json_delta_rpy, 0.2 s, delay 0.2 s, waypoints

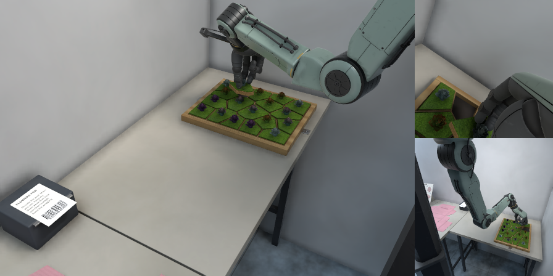R 611 71 98, 0 1 -100, 54 -84 -1, 25, tips 19 34 149, 31 79 150, 8 78 150, -14 50 69. Base. Camera -337 622 671, 73 -33 -59, -40 -92 2

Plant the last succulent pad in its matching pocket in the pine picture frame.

{"arm": {"position": {"x": 44.0, "y": -28.7, "z": 1.4}, "rotation": {"roll": -0.8, "pitch": 0.0, "yaw": -29.1}, "grip": 0.09, "thumb": {"thumb_x": 0.8, "thumb_y": 6.1, "thumb_z": -1.2}, "index": {"index_x": -0.6, "index_y": -3.3, "index_z": -0.7}, "middle": {"middle_x": 0.0, "middle_y": -2.7, "middle_z": -0.8}, "ring": {"ring_x": 0.0, "ring_y": 0.0, "ring_z": -0.1}}, "base": {"forward": 0.6, "left": 0.0, "turn_left": 0.0}}
